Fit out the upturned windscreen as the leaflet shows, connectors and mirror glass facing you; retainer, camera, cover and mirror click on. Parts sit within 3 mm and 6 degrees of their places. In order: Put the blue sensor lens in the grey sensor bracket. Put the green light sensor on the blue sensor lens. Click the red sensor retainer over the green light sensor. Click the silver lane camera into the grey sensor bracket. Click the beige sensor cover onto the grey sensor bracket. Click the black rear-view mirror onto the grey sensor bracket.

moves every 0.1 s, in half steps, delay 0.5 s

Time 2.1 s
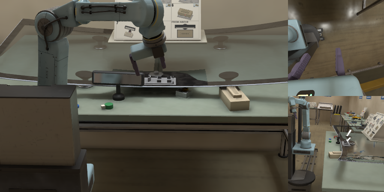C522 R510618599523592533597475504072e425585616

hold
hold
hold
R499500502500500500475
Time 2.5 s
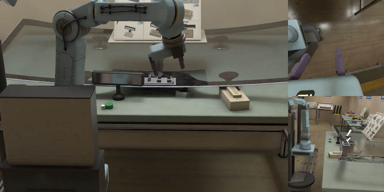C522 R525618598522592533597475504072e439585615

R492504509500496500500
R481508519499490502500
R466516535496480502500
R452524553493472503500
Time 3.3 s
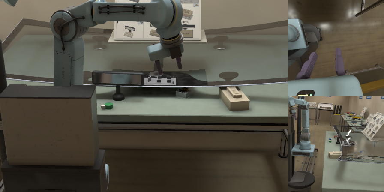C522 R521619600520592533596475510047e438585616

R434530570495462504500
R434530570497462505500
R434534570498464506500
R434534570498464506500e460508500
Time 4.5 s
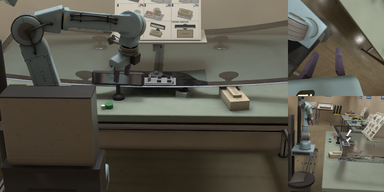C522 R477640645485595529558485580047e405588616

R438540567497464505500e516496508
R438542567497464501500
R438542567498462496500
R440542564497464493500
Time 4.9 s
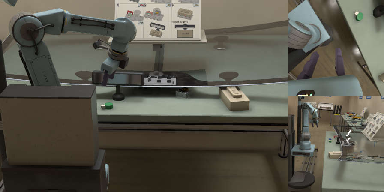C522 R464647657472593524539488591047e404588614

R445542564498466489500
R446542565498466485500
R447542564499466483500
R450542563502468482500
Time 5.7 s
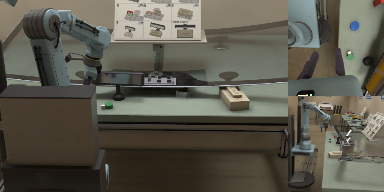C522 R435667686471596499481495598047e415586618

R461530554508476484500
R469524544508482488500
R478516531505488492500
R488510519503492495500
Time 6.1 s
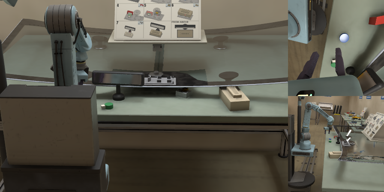C522 R425675697485599495460498592047e429585628

R495504508
R498502503503500499500
hold
hold
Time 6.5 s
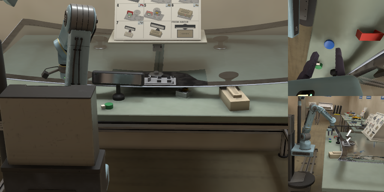C522 R416682708497600498443500582047e442588643

hold
hold
hold
R507506497
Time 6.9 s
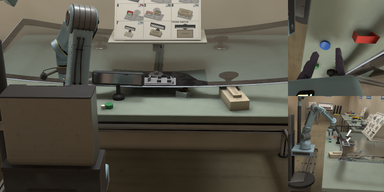C522 R414684710500600500440500580047e443589647

R513514494
R521526490
R526538486
R518542490
R507540497
R500530500
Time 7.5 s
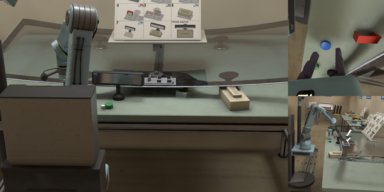C522 R415684710500600500440500580047e443589647

R500518500
R501508498
R503502495
hold
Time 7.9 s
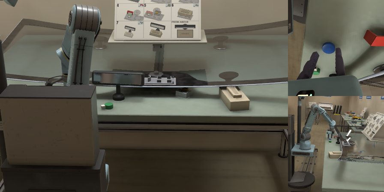C522 R419691708500600500440499580047e445590648

hold
hold
R500500500500500500479
hold
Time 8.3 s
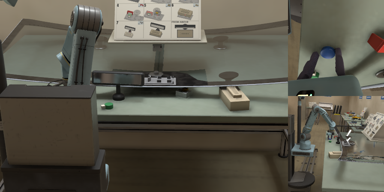C522 R419696708500600500440500580047e446591652

hold
hold
hold
hold
hold
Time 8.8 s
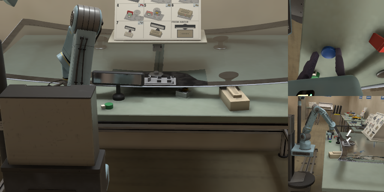C522 R419696707500600500441500580047e446591651

hold
R500488500
R500474500e497494482
R501450498e489488465
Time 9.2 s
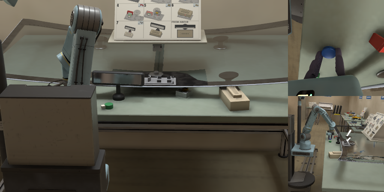C522 R419696707500600500440500580035e446591651

R501432498
R498420499
R503418502498500499500
R518420509498504499500
R534424517500510500500
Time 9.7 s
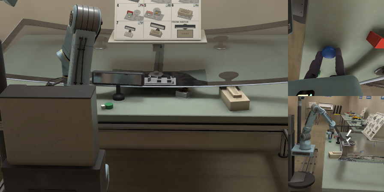C522 R419693707500600500440500580035e446590649

R557436529500514500500
R575448538500518500500
R585456545500522500500
R585460545500524500500
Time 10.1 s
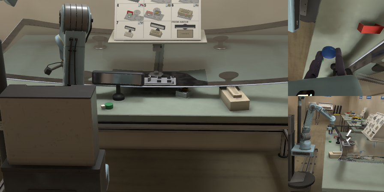C522 R420677707500600500440500580035e439587638

R587468546500522500500e560516536
R591476546500522500500
R595486549500524500500
R592496549500524500500
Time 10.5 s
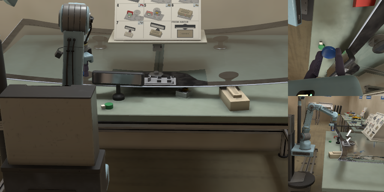C522 R431662714500600500449500586035e439586636

R592504549501524498500
R593510547501524498500
R591516546502524501500
R589522547502524501500e554542549
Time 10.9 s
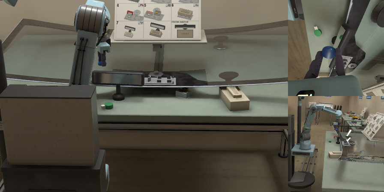C522 R452654726500600500466500594035e451590643

R589528547501524498500e553548551
R584534544501520498500
R572540536501518498500
R557546529500514500500
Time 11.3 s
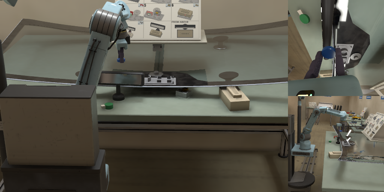C522 R472656737500600499483501599035e462596654

R531550518500508500500
R513554509
R503540502
R500524500
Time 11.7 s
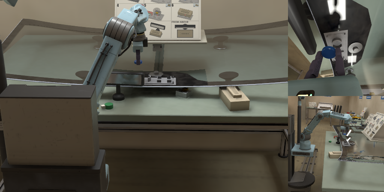C522 R489661746500600500498500600035e473606666

R498510499
hold
hold
hold
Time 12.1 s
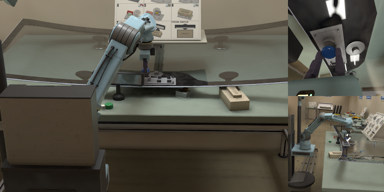C522 R497673751500600499506501600035e478613671

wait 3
R498502499502502501500
R499506497
R500510496501502503500
R502512497
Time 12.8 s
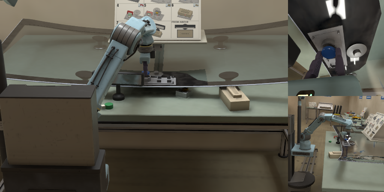C522 R497675751500600500506500600035e479613672

R501512498
R500510500
R500510500
R500514500
R500512500e511506498
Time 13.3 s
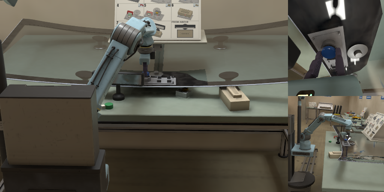C522 R496677750499600500507500600035e479613671

R500512500e511506498
R500512500
R499512502
R500508500
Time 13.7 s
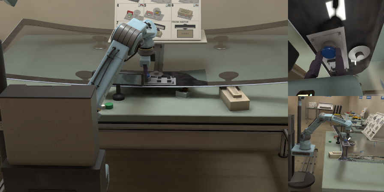C522 R497679750498600500507500600035e480614671

R500504500
hold
hold
R500502500502500501511
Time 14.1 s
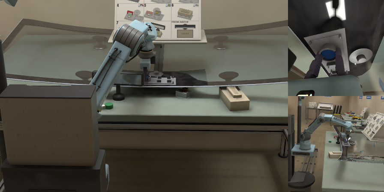C522 R497681750498600500507500600035e481615671

hold
R500502500500500500500
R500502500
hold
hold
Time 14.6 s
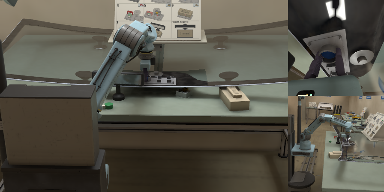C522 R497683750498600500507500600035e482615671

R501490503
R500474504
R501446503
R498428499500502500500
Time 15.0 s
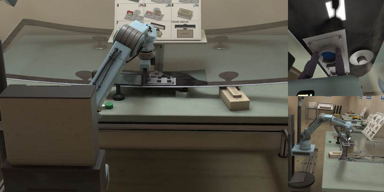C522 R497683750498600501507500600045e482615671

R490420489501508503500
R482422477501516506516
R474438462501524510500
R467454455502530511500e485462450
R465464451504534512500
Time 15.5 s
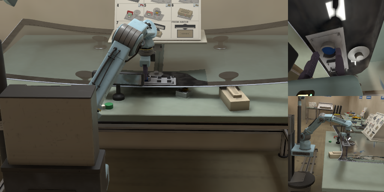C522 R497677751498600501507499600046e480614671

R463470450506534513500
R462476452506534513500
R464482453504534512500
R464488453507534512500
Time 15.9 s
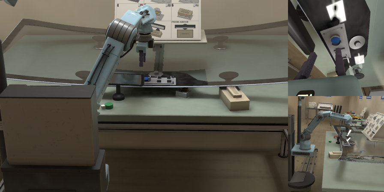C522 R493660746494600502519499598059e475607666

R466492452507534512500
R466500452507534512500
R465514454508534510500
R465528451509534508500
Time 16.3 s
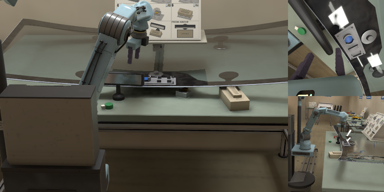C522 R486653735486599508544499590062e469598652

R466540452511532509500
R468558453511532509500
R468572453512534508500
R469580456511532505500
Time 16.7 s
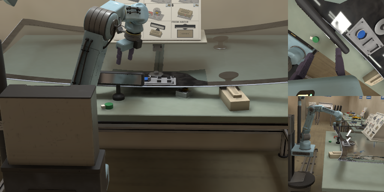C522 R478652724481597517566500575062e458591640

R470580457511530505500
R475570465508526505500
R479554473507520504500
R486538481506512502500
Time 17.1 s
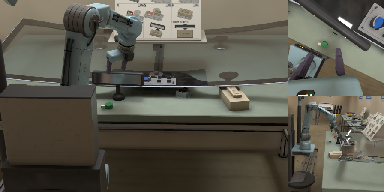C522 R471661714481594529583500555062e444586631

R493522488503508499500
R497510493
hold
R500500500
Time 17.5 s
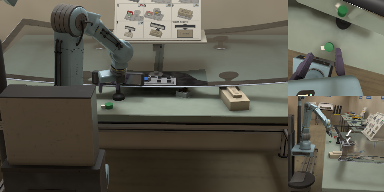C522 R466676705485591539593500536062e435585627

hold
hold
hold
hold
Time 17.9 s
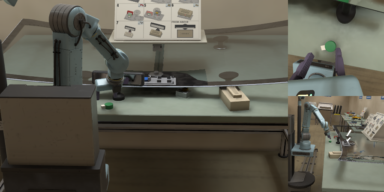C522 R463683701488589543596500527062e434585627

hold
R498512506
R498526511502500501500
R497540512
R496546510
R498538506500498500500
R499526502
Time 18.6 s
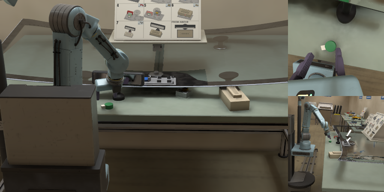C522 R463684701488589543596499527062e434585627

R497510501
R496502500
R497500498
hold
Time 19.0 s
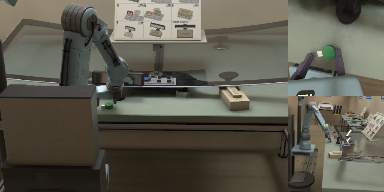C522 R463693704488589544596500527062e443586631

hold
R500500500500500500479
hold
hold
